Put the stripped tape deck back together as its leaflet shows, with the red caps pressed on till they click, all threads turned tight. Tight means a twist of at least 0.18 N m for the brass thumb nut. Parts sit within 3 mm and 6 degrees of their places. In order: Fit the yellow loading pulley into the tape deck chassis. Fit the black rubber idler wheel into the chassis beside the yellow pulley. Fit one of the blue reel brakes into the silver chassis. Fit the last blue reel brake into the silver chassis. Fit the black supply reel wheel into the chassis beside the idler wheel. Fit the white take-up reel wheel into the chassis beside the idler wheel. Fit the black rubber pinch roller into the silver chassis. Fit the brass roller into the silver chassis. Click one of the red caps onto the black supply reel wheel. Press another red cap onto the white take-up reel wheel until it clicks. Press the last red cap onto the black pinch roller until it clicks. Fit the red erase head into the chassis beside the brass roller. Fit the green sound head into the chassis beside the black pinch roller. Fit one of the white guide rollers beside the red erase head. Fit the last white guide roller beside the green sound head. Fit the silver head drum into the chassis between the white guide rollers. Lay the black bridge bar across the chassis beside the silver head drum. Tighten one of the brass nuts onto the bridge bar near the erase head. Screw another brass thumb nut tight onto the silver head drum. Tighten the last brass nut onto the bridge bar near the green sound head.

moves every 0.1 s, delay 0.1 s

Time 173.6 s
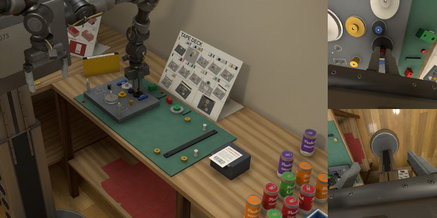C535 R409707579500600500428500430110e374623529 L468821747500600500587500549013e485691742

hold
hold
L499498500500500500513
L499498500500500500500
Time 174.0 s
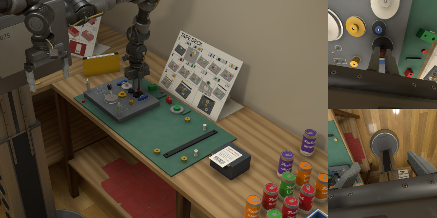C535 R409707580500600500428500430110e374623529 L468821747500600500587500549013e485691741

hold
hold
hold
hold
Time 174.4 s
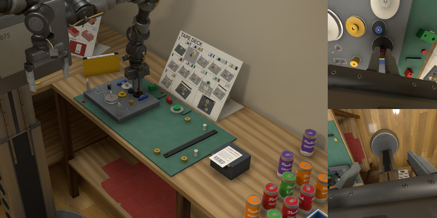C535 R410707580500600500428500430110e374623529 L468821747500600500587500549013e485691742

L500499500
L501494501
L504485502
L516484509
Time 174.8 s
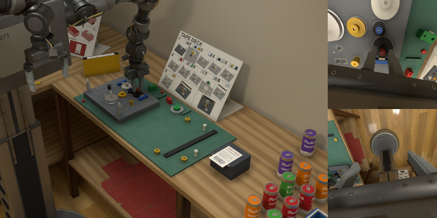C535 R409707580500600500428500430110e374623529 L468820747500600500587500549026e485690741

L533491518
L548505527
L556517532
L552526530
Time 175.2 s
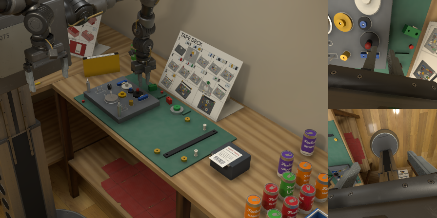C535 R409707579500600500428500430110e374623529 L478816753500600500587500549026e487686740

L545528527
L529526518
L516521509
L505514503
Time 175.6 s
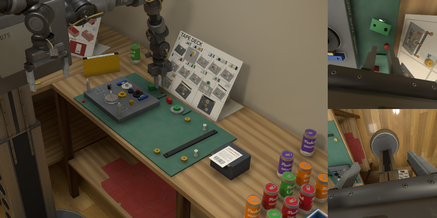C535 R410707580500600500428500430110e374623529 L495826763499600499587501549026e484697742

hold
hold
hold
L501506500
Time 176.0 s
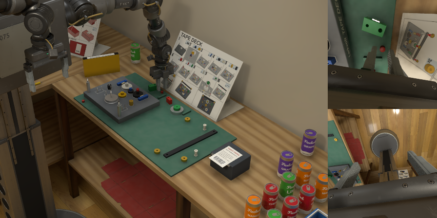C535 R409707580500600500428500430110e374623529 L497830764500600500587500549026e482702742

L501511499
L500513498
L500510499
hold
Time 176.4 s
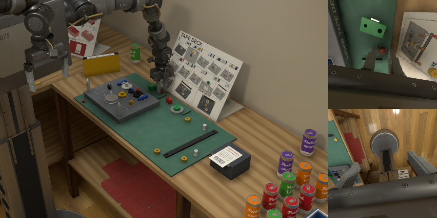C535 R409707580500600500428500430110e374623529 L497833764500600500587500549026e482705742

hold
L500500500
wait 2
L500499500500500500474
hold
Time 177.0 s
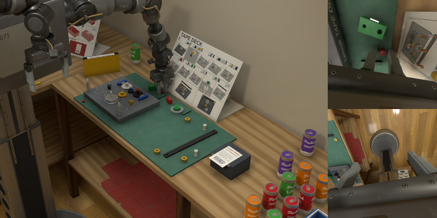C535 R409707580500600500428500430110e374623529 L497835764500600500587500549026e481707742

hold
L499500500
hold
hold
L497493500
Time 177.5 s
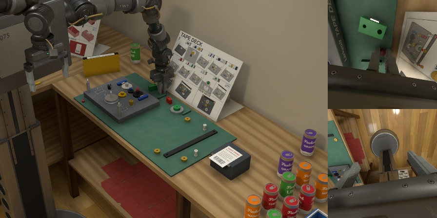C535 R409707580500600500428500430110e374623529 L497834764500600500587500549013e481707742

L490480500
L475467501
L453461501
L436462500
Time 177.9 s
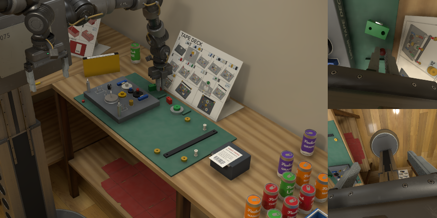C535 R410707580500600500428500430110e374623529 L494829764500600500587500549013e483699742

L427467500
L429476501
L434486501
L449497501
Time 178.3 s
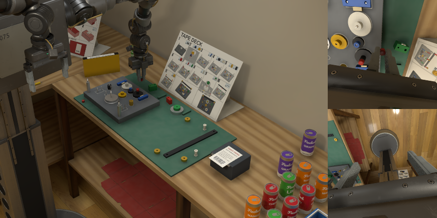C535 R409707579500600500428500430110e374623529 L469816764500600500587500549013e484690742

L467507501
L484511500
L494508500
hold
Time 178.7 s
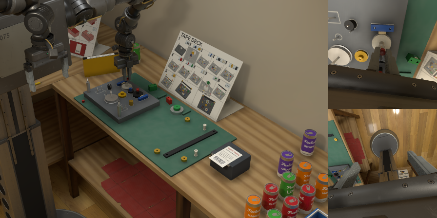C535 R409707580500600500428500430110e374623529 L454817765500600500587500549013e481694745

hold
hold
hold
L500501500
L500502500
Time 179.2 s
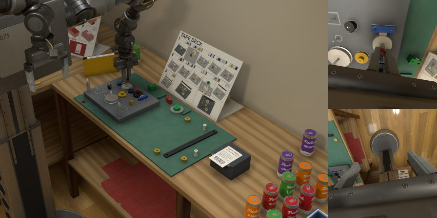C535 R409707580500600500428500430110e374623529 L454817765500600500587500549013e481695745

L499504499
L499505499
L500506500
L500506500
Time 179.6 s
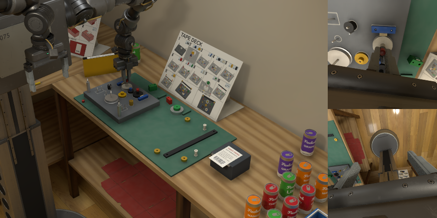C535 R409707580500600500428500430110e374623529 L454819764500600500587500549013e480696745

L500506500
L500506500
L500507500
L500505500
